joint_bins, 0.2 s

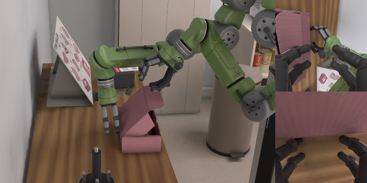R joints -17 16 56 21 54 -118 -34, 552 6 47, -13 22 -97, -1 98 22, 68, tips 19 -42 147, 18 42 147, -18 42 147, -18 -42 147. L joints -48 -39 68 103 10 -123 -102, 429 13 232, 69 3 -72, 72 3 69, 40, tips 19 28 147, 18 -28 147, -18 -28 147, -18 28 147. Torso joints 689. Base. Camera 595 1362 866, -9 -89 -45, -100 8 3

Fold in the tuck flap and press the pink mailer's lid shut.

128 129 127 128 128 128 128 138 128 128 128 128 128 128 128 128 128 128 128 128 128 129 129 127 129 127 128 82 128 128 128 128 128 128 128 128 128 128 128 128 128 128 128 128
